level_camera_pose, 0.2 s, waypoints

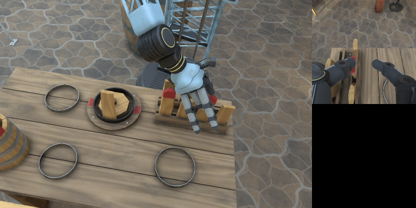R 225 616 479, 70 71 -8, -17 5 -98, 33, tips 0 -30 176, 30 123 159, 0 27 178, -30 125 157. Base. Camera 1630, 6 81 58, 100 -7 0
R556654370570571492483505402033t500500500i500500500m500500500r500500500 B500500500

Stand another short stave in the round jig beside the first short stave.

R571655373571570494483508402034t500499500i500502498m500501500
